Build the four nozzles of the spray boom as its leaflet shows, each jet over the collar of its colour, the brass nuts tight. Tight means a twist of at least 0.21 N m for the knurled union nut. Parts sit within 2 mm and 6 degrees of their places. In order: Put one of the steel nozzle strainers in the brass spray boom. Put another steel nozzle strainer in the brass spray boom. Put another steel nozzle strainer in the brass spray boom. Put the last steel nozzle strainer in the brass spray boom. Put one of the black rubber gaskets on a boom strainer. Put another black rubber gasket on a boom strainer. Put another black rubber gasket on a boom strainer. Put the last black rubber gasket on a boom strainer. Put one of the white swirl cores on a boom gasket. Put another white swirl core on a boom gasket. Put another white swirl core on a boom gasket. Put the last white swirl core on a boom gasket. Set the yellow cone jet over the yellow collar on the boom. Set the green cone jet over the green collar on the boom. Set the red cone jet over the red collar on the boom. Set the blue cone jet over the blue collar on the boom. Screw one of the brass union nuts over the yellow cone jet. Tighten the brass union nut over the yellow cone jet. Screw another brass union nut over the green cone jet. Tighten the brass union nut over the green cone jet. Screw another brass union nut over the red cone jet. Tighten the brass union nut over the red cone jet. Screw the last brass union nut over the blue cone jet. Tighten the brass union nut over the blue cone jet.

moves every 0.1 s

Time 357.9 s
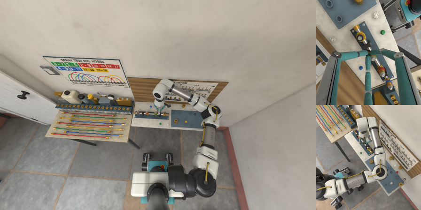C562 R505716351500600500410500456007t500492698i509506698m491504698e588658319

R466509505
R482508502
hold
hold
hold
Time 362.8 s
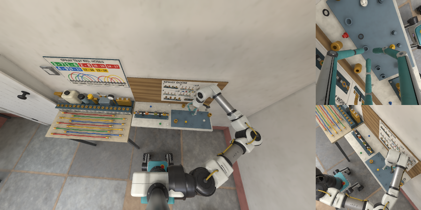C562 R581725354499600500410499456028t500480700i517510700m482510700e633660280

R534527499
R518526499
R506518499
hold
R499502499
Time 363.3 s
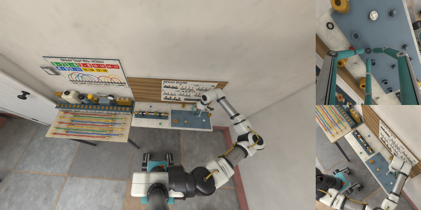C562 R593736354500600500410500456028t500480700i517510700m482510700e635663276

hold
hold
hold
R499504500
R499510500
R499513500
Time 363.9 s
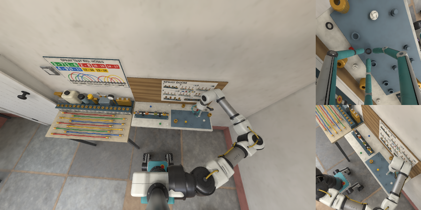C562 R593737355500600500410500456028t500480700i517510700m482510700e635663276

R499512499
R499510499
R499509499
R499506499
hold
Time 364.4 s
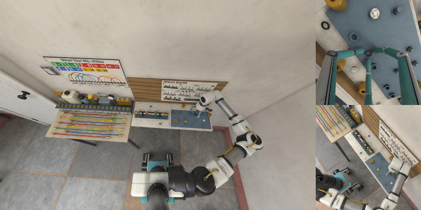C562 R593741355500600500410500456027t500480700i517510699m483510700e635665277

Rt500505500i496498500m504497500
hold
Rt500505500m504497500
Rt500505500i496498500m504498500
Rt500505500i496498500m504498500
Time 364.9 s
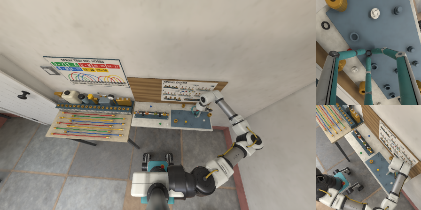C562 R593741356500600501410500456018t500485700i513508699m487507699e635665277

Rt500505500i496498500m504498500
Rt500501500i500499500m501500500
Rt500507498i492495497m509495497
hold
Rt500507498i492495497
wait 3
R500502498t500507498i491495497m509495497
R500501498t500508497i489495496m510494496
R499500498t500508497i489494496m511494495
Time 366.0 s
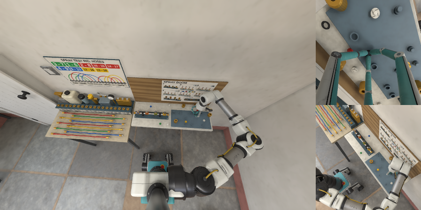C562 R593741355500600501410500456007t500491698i510505698m491505698e635665277

R499499498t500508497i487493495m512493495
R500498498t500509497i486493495m513493495
R500496498t500510496i485492494m515492494
R500493499t500511496i483491493m516491493
R499489499t500512495i482490492m518490492
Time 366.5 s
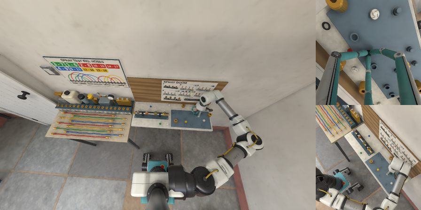C562 R593740355500600500410500456007t500491698i510505698m491504698e635665276

R498484499t500513495i481489492m519490492
R498485499t500514494i480489491m520489491
R499489499
hold
hold
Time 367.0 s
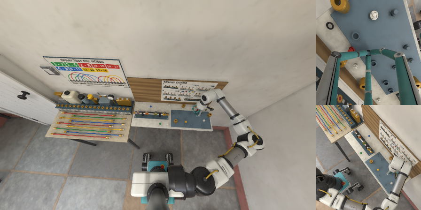C562 R593736355500600500410500456007t500491697i510505698m491504698e635663276

hold
R493494499
R485490499
R471485499
R459483499e490496517
R447481499
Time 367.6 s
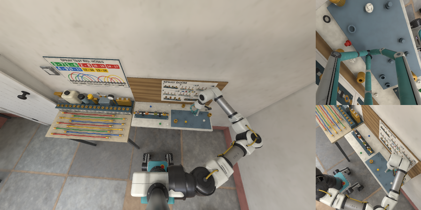C562 R585732355500600500410500456007t500491697i510505698m491504698e633663279

R438479498
R434478498
R432478498
R432478498
R432478498
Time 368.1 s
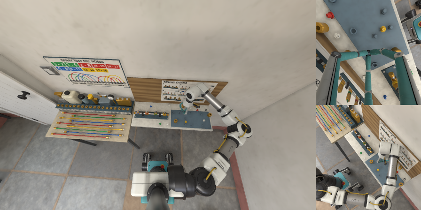C562 R559724355500600500410500456007t500491697i510505698m491504698e623662294

R432479498
R432481498e461493535
R432484498
R431488498
R430491498
